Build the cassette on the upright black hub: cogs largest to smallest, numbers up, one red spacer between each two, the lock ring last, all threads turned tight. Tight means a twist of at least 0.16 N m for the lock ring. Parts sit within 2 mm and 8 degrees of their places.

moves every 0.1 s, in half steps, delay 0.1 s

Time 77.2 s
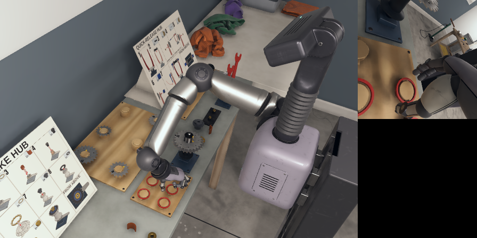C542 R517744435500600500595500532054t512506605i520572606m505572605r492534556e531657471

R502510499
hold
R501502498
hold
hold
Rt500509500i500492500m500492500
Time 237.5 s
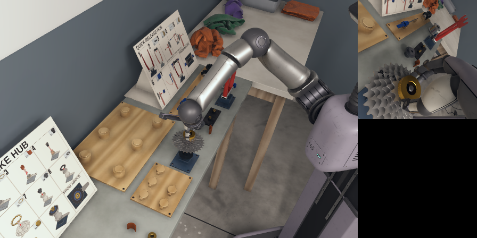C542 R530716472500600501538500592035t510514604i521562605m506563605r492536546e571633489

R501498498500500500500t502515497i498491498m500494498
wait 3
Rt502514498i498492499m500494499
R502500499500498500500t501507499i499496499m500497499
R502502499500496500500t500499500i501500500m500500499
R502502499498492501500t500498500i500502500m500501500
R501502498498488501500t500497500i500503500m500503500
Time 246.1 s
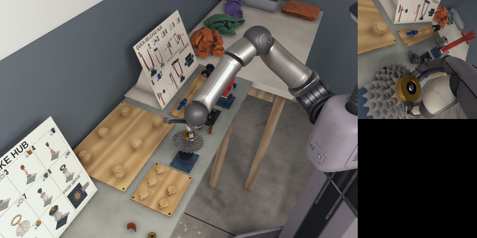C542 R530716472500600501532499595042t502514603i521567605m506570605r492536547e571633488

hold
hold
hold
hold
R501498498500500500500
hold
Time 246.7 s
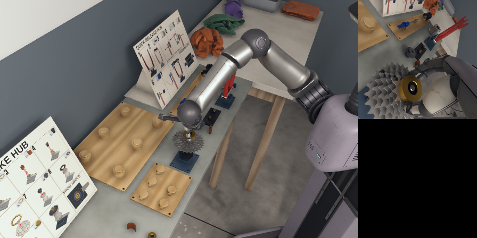C542 R530716472500600501537499593043t503514603i522567605m505571605r492536547e571633488

hold
hold
R501498498500500500500
hold
hold
hold
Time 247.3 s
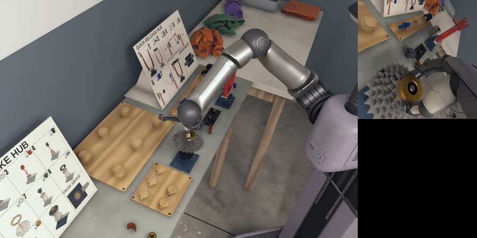C542 R530716472501600501536499593043t504514603i522567605m505571605r492536547e571633488

R501500498501502502500
R503502497499502502500t509515498i497492499m500490498r500500501
R503502497499498502500t509506500i498497500m500494499r500499504
R503502497499492502500t509497501i498501500m500498500r500499504
R501502498499474502500t508495501i499502500m500499500r500499505
R499502498500450500500t507495501i499502500r500499505
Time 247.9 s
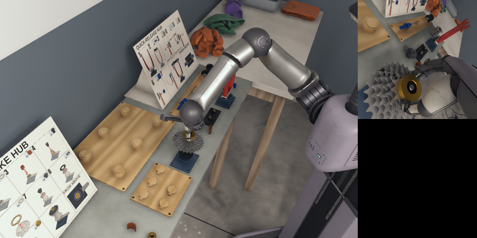C542 R530716472499600501531500595045t510512604i520568605m505571605r492534552e572632488

R499502498500416500500t504495500e522476525
R500502500500388500500t503496500m500498500
R502502499500370500500e540470557
R502502499500362500500
R503502497500360500500t499500500e549484586
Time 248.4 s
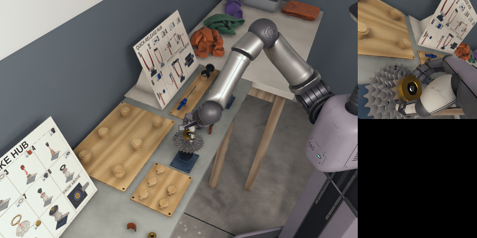C542 R530717473499600500456499590051t515507604i520570605m505570605r492534555e579626497

R501502496500360500500
R503502495500360500500t498504500i500498500m500498500
R503502497500360500500t498509500i500496500m500496500r500500498
R505502496502360499500t499510500i500496500
R505504496502364499500t499506500i500498500r500500497
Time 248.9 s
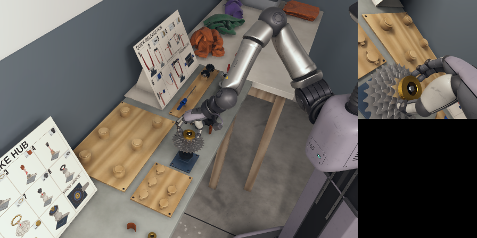C542 R530716472500600500400500509044t514511605i520567605m504570605r492534554e591626517

R503504495501394502500t499502500m501497500
R503504495499426502500t498500500i500501500m501498500r500500498
R503504497500452500500t498499500r500501498
R502504499500462500500t498499500r500501500
R501506502500466500500t498498500m501499500e481436362
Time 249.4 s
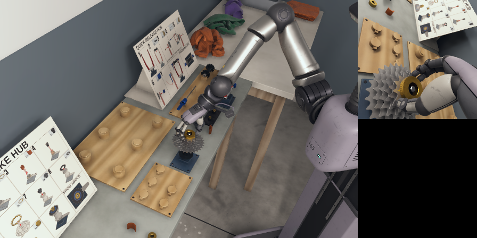C542 R530716472500600500411499454046t515511605i520569605m505570605r492535551e595621514

R498504501501466502500r500500502e478446344
R498502501502466501500t498498500i500501500
R498502499502460499500t498499500e476494415
R498502501500434500500r500499501
R501502502500400500500i500499500m500498500
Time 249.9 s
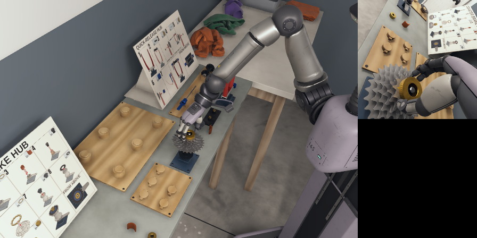C542 R530716472499600500429499430047t514510605i520569605m506569605r492534553e590614490

R502502499502374499500r500500501
R502504501502364499500
R502504501502360499500e439556491
R503504503502360499500
R503504503502360501500i500501500m500501500e441562443
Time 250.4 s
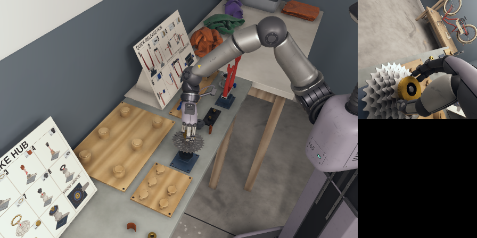C542 R530716472499600499517499401046t514509605i520569605m505568605r492534554e578624486

R501504502502362501500i500499500m500499500e447566401
R502504499502360499500m500498500e458568375
R501504498502360499500r500500501e472566379
R502504499502360499500e490558384
R502504499502364499500
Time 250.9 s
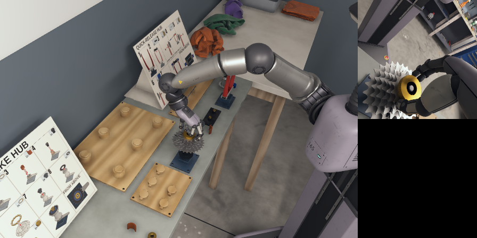C542 R530716472499600499593501463046t514510605i519568605m505569605r492534555e570637464

R502504499502398499500
R500504500502440499500
hold
hold
hold
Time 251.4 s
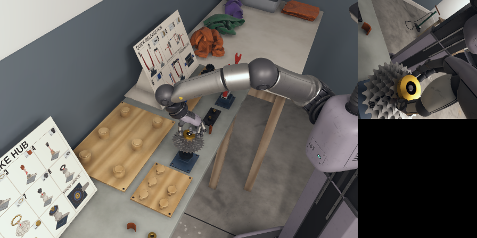C542 R530716472500600500600500508045t514510605i519568605m505569605r492534555e571639456

R500504500501500502500
R500504500501504502500t499504500i500498500m500497500
R498504501501506502500t500512499i500495500m500494499r500500498
R498504501500512500500t500519497i500491499m500490498
R498504501500528500500t501520496i500491499m500489498r500500498
R498504501500550500500r500500498
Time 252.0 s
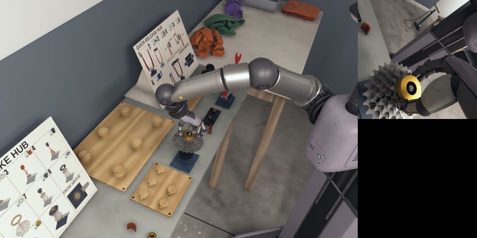C542 R530716472500600500600500503044t513511605i520567605m505569605r492534553e571640457

R500504500501584502500r500500498
R498504501501612502500r500500498
R498504499501632502500r500500498
R498504501498638501500
R499504502500642500500r500500498
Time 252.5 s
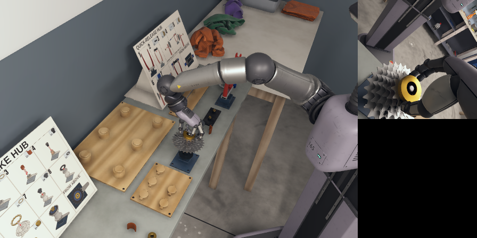C542 R530716472499600500579501439042t504513603i521566605m506568605r492534550e570636463

R502504506500642500500
R504504505500642500500e538450501
R504504505500642500500t512517499r500501498
R506504505500642500500
R507504504499642498500e554454465
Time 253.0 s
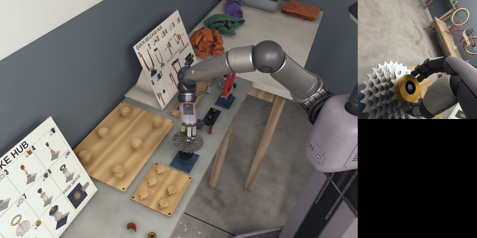C542 R528717472499600500489499401037t498516602i521565605m505566605r492535548e578626463

R509504503500644500500e561448475
R509504502499642498500e566444490
R510504499499642498500e568448496
R511502497499642498500t516510499i498495499m500494498r499501500e563464479
R514502492499642496500t517506501i499497500m500497499e557484447
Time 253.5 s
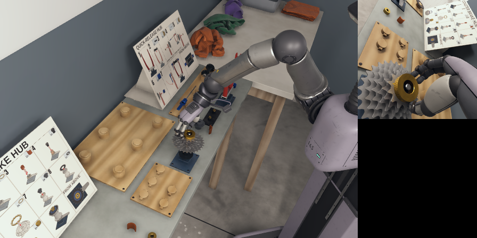C542 R528717474498600500409498458030t495521602i521563605m505563605r492535547e591616460

R515502489499624496500t517501502i499499500m500501500e544502432
R512504486499580496500t517500502i499500500e526508448
R507504488499538498500t516504502i499498500e511506474
Rt513512499i499494499m500492498e502504493
Rt511516498i499492499m500490498
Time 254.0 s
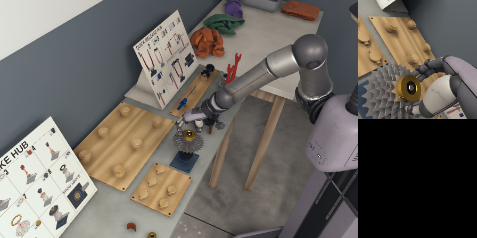C542 R530717473499600500403499522041t502514603i520566605m505569605r491536547e597616451

Ri499492499
R499500496500500500500m500489498
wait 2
R501500496
R501500498500500500500
hold
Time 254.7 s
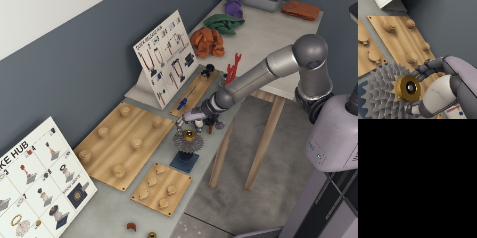C542 R530717473499600500402499522040t503514603i520566605m505568605r491536547e597616451

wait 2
Ri499492499
R500502494t510515498i499493499m500492498
R502504491499500498500t509506500i499498500m500496499r501499504
R502506491499496498500t509498501i500502500m500501500r500500505
R502506491499490498500t509495501i500503500m500502500r500498507
R502506491499472498500t510494501i500503500r500498505
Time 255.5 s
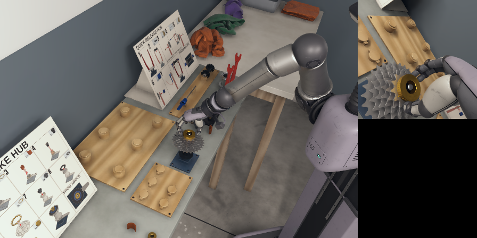C542 R530717473499600500402499520044t508512604i520567605m505569605r491535552e597616452

R500506494499450498500t508495501i500503500
R501506496499416498500t506496500i500503500e470484601
R501506498499392498500t505497500
R504506499500396500500e467494633
R504504501500418500500t500498500i500499500
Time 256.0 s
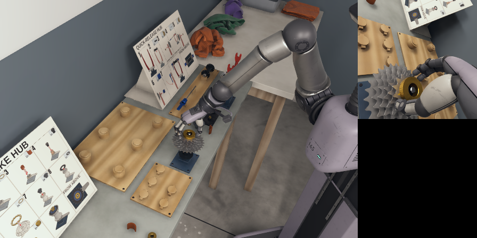C542 R529717472500600500407500463050t518509604i520571605m505571605r492533555e592613473

R504504501500452500500t497498501
Rt495498501
Rt494499500m500498500
Rt494500500m500499500
Rt496506499i500497500m500497499
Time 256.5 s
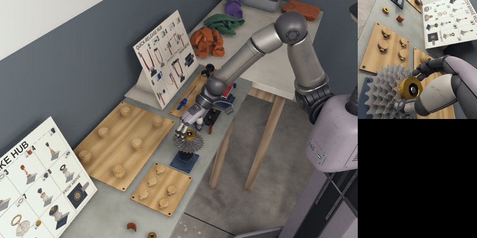C542 R530717472500600499416500445051t516507605i520570605m505571605r492533555e590613479

Rt497508499i500496500m500496499r500501498
R501504502r500500498
R501504502502502499500t498507500i500496500m500495500r500500498
R501506502502506499500t498508500i500496500m500495500r500500498
R501506502502512499500t498509500i500495500
R499506502500528500500t499510499m500494499r500501498
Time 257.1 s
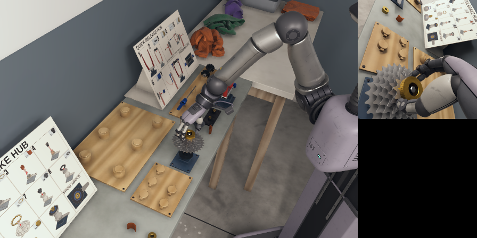C542 R530717472500600500415500447045t514511604i520567605m505570605r492534552e591613478

R499506504502544499500t499511499i499496500m500493499
R499506504502542499500
R499506504502530499500t500513498i499495499m499492499r500501498
Rt501514498i499494499m499491499
Rt502515498
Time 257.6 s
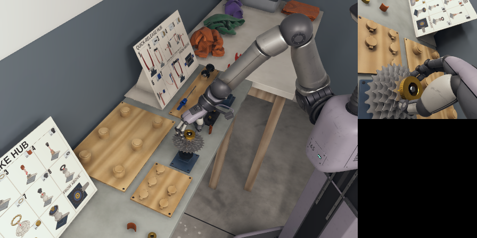C542 R530717472499600500405499468044t511511604i520566605m506570605r491535550e592612473

Rt503517497i499493499m499490498r500500499
hold
Rt503519497i499492499m499489498r500500499
R500500500500500500500
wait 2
Rr500501499
